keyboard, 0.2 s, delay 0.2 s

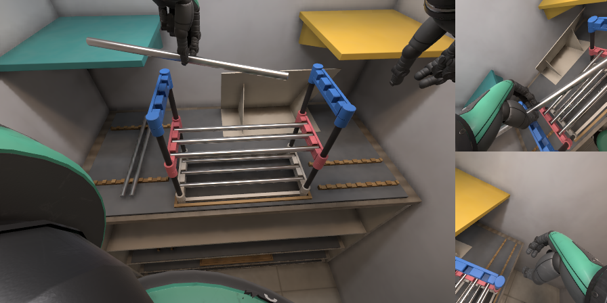R 297 170 307, 2 97 26, 100 -3 3, 27, tips 15 26 124, 23 67 125, 6 68 125, -10 40 66, -21 39 60. L -82 182 415, -9 99 -10, -15 -12 -98, 11, tips 15 -34 124, 23 -60 125, 6 -60 125, -10 -43 56, -22 -42 51. Base. Head 26 49. Camera 624, 0 75 66, 100 0 0

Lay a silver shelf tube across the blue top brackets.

L> d42 f9 w19 i2 q3 l1 x11
